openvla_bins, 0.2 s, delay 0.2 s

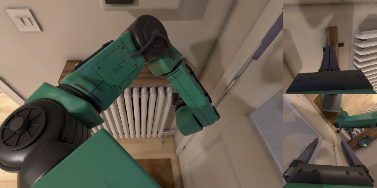R 273 -59 277, 0 61 79, -73 -55 42, 80. L 161 -57 633, 5 -66 75, 0 75 66, 2. Camera 1476, 0 -61 -80

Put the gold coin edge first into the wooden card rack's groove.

128 128 128 128 128 128 255 116 119 115 111 130 121 0
